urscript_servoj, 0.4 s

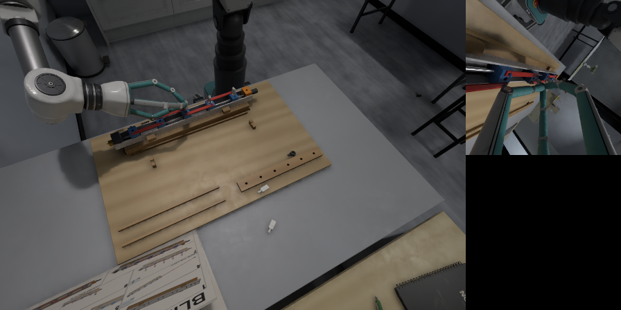R joints 104 97 -119 96 -31 79 65, 396 -345 107, 0 87 -50, -8 50 86, 1, tips 0 -3 198, 8 4 198, -8 4 199. Torso joints 249. Base. Camera 850 -419 607, -43 23 -87, 43 90 3
servoj([1.8147, 1.6913, -2.0742, 1.6687, -0.5492, 1.3815, 1.1426])
rq_move(253)
set_thumb([0.000, -0.003, 0.198])
set_index([0.008, 0.004, 0.198])
set_middle([-0.008, 0.004, 0.199])
set_torso([0.249])
set_base([0.000, 0.000, 0.0000])

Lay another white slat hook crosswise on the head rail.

servoj([1.8057, 1.6865, -2.0711, 1.6661, -0.5740, 1.3689, 1.1446])
rq_move(255)
set_thumb([0.000, -0.002, 0.198])
set_index([0.005, 0.003, 0.197])
set_middle([-0.004, 0.002, 0.198])
set_base([0.000, 0.000, -0.0001])
